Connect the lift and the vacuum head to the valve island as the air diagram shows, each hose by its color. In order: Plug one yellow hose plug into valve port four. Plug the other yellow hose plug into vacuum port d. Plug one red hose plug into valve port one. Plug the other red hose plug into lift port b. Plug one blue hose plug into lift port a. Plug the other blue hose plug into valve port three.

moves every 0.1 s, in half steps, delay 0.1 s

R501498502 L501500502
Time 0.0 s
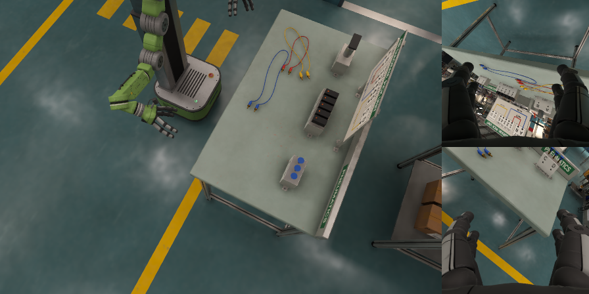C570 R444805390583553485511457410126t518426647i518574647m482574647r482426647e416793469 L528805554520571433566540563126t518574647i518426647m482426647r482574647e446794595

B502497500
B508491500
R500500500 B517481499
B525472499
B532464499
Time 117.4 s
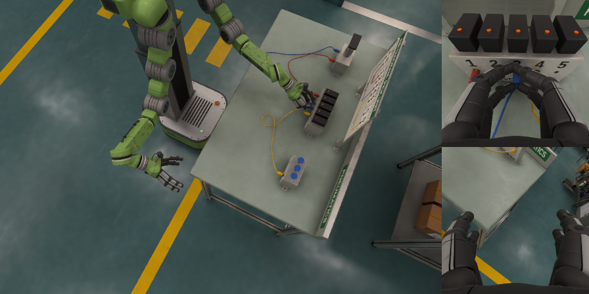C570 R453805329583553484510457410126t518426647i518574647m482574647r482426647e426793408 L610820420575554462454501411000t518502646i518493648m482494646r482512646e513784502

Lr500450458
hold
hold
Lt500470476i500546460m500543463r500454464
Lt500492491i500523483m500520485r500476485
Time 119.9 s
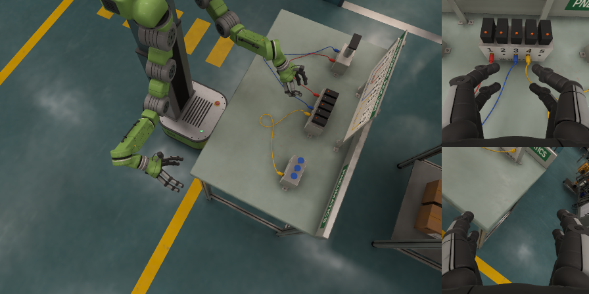C570 R453805329583553484510457410126t518426647i518574647m482574647r482426647e426793408 L592797429561573469454500411050t518533646i518467647m482467646r482533647e508777506

hold
hold
hold
hold
hold
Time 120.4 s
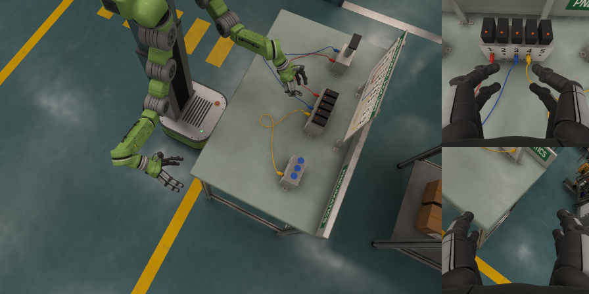C570 R453805329583553484510457410126t518426647i518574647m482574647r482426647e426793408 L592797430561573469455500411050t518533646i518467647m482467646r482533647e508777506

hold
hold
hold
hold
hold
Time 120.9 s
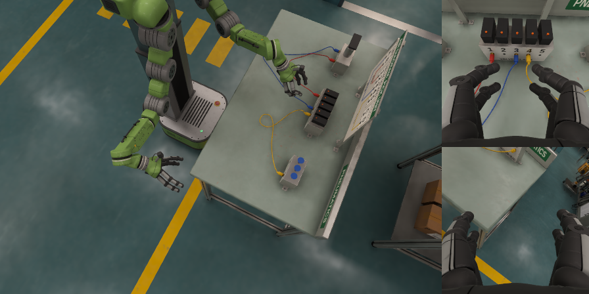C570 R453805329583553484510457410126t518426647i518574647m482574647r482426647e426793408 L592797430561573469455500411050t518533646i518467647m482467646r482533647e508777506

done
